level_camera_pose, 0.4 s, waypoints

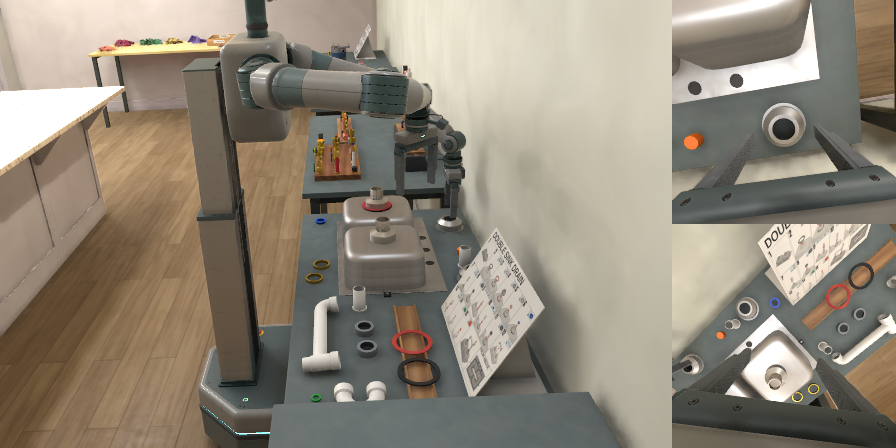R 207 632 1627, 0 100 0, -77 0 -64, 119. L 395 904 2073, 0 100 0, 1 0 100, 109. Base. Camera 984, -2 42 91, 100 4 0
R552658657500600500423500436119 L599726768500600500501500600109 B500500500

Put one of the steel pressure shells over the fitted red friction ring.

L598742768
